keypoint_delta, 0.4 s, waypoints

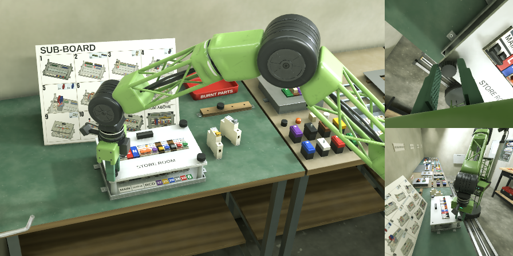R -157 1086 1179, 0 100 0, 19 0 98, 31. Base. Camera 1165, 3 61 79, 100 -5 0

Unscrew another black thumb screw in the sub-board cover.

R500500500472500516528500484 B500500500
